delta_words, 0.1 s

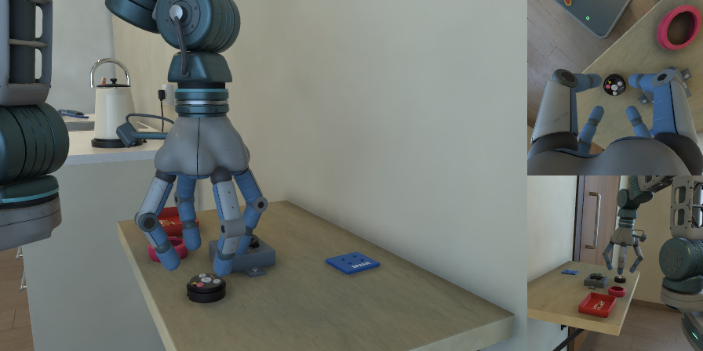R -68 192 488, 0 100 0, 86 0 51, 66, tips 0 -43 157, 43 0 158, 0 43 158, -43 0 157. Base. Camera 250, 0 21 98, 100 0 0

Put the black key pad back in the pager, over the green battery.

R left 1 down 6 tipaway 0 close 1t500500500i500500500m500500500r500500500 B500500500
